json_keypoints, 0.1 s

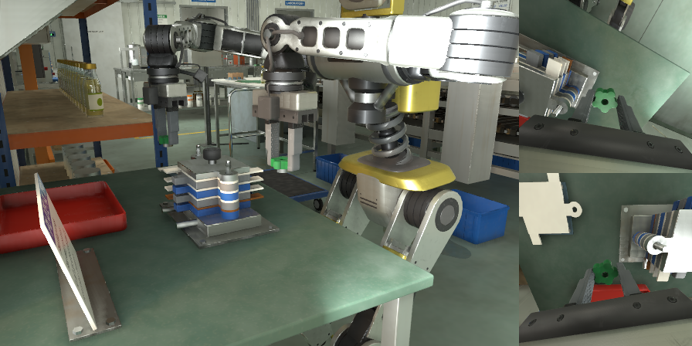R 476 -162 142, 1 0 -100, -17 99 0, 41. L 377 159 142, 1 0 -100, -19 98 0, 40. Base. Camera 779 773 328, -48 -83 -27, -86 50 -1
{"right": {"points": [474.9, -162.5, 261.9, 480.8, -192.1, 141.8, 470.4, -132.4, 141.9]}, "left": {"points": [376.2, 159.0, 262.4, 371.5, 188.4, 142.3, 382.8, 129.1, 142.5]}, "base": [0.0, 0.0, 0.000]}

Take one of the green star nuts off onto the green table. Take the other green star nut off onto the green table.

{"right": {"points": [483.8, -185.5, 212.9, 481.1, -209.5, 92.8, 488.0, -161.3, 92.9]}, "left": {"points": [359.5, 177.6, 212.4, 362.7, 201.6, 92.4, 356.2, 153.5, 92.4]}, "base": [0.0, -0.1, 0.000]}
